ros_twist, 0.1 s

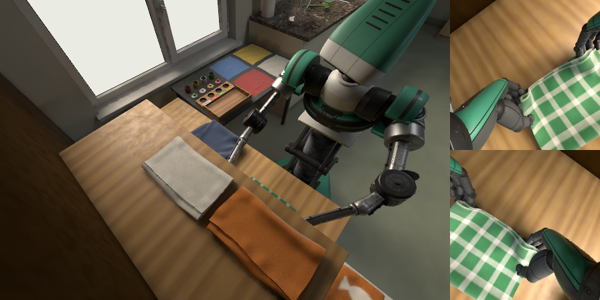R 584 -104 43, -57 16 -81, 82 8 -56, 32, tips 15 23 124, 21 70 125, 4 70 125, -12 70 122, -28 73 109. L 588 85 46, -56 -16 -81, -83 9 55, 32, tips 15 -23 124, 21 -70 125, 4 -70 125, -12 -70 121, -28 -73 109. Base. Camera 862 134 949, -39 -43 -81, -69 73 -6

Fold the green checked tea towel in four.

right_twist: {linear: {x: 0.016, y: 0.005, z: -0.005}, angular: {x: 0.00, y: 0.00, z: 0.00}}
right_gripper: {position: 0.031}
right_thumb: {thumb_x: 0.000, thumb_y: 0.000, thumb_z: 0.000}
right_index: {index_x: 0.000, index_y: 0.000, index_z: 0.000}
right_middle: {middle_x: 0.000, middle_y: 0.000, middle_z: 0.000}
right_ring: {ring_x: 0.000, ring_y: 0.000, ring_z: 0.000}
right_little: {little_x: 0.000, little_y: 0.000, little_z: 0.000}
left_twist: {linear: {x: 0.016, y: 0.003, z: 0.003}, angular: {x: 0.00, y: 0.00, z: 0.00}}
left_gripper: {position: 0.032}
left_thumb: {thumb_x: 0.000, thumb_y: 0.000, thumb_z: 0.000}
left_index: {index_x: 0.000, index_y: 0.000, index_z: 0.000}
left_middle: {middle_x: 0.000, middle_y: 0.000, middle_z: 0.000}
left_ring: {ring_x: 0.000, ring_y: 0.000, ring_z: 0.000}
left_little: {little_x: 0.000, little_y: 0.000, little_z: 0.000}
cmd_vel: {linear: {x: 0.000, y: 0.000}, angular: {z: 0.00}}
